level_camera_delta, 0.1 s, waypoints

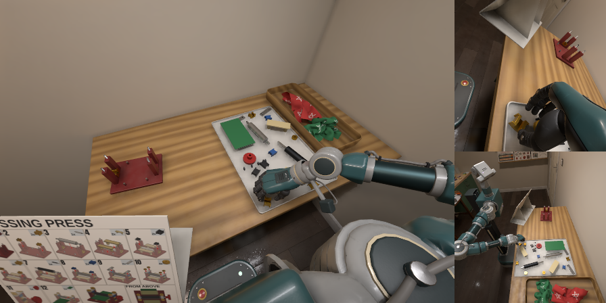R 140 538 223, 0 100 1, -100 0 3, 34, tips 15 22 124, 21 71 125, 4 72 125, -13 72 122, -27 75 109. Base. Head -23 52. Camera 1390, 0 79 62, 100 0 0

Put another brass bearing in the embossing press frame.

R500520500499498500496t500504500i500498500m500499500r500499500l500499500 B500500500
